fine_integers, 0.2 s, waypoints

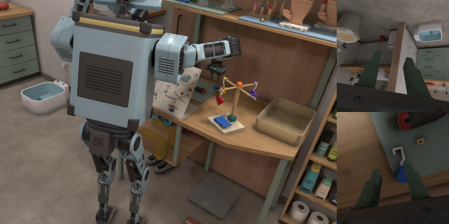R 586 -405 103, 19 -4 -98, 39 92 4, 37. L 475 114 345, 56 37 -74, -56 83 0, 36. Base. Camera -1161 -541 900, 83 20 -53, 29 -95 8
58576,-40520,10289,5978,28837,-1,3714,47521,11448,34489,-7086,23153,2710,3570,0,0,0

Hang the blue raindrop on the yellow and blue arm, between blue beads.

59374,-39860,9458,5255,28844,-638,3715,47459,11489,34502,-7052,23101,2790,3570,5,-10,11
